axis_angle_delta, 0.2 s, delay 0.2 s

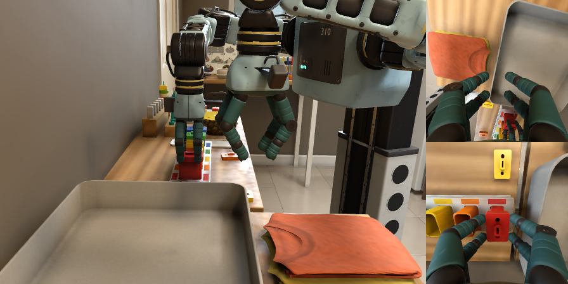R 484 84 102, 0 0 -100, 33 94 0, 37, tips 18 -25 130, 19 28 131, -19 27 131, -19 -26 131. L 467 362 200, 0 0 -100, 99 -16 0, 25, tips 19 21 131, 19 -21 131, -19 -20 131, -19 21 131. Base. Camera 702 835 367, -32 -90 -29, -94 34 1

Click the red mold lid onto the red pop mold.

right position: -5.5 2.8 2.4; rotation: -0.02 -0.01 -1.00 0.5; gripper: 4.4; thumb: 0.0 -0.5 0.0; index: 0.0 0.4 0.0; middle: 0.0 0.4 0.0; ring: 0.0 -0.5 0.0
left position: 0.0 0.0 0.0; gripper: 2.5; thumb: 0.0 -0.1 0.0; index: 0.0 0.0 0.0; middle: 0.0 0.0 0.0; ring: 0.0 -0.1 -0.1
base: 0.0 0.0 0.0
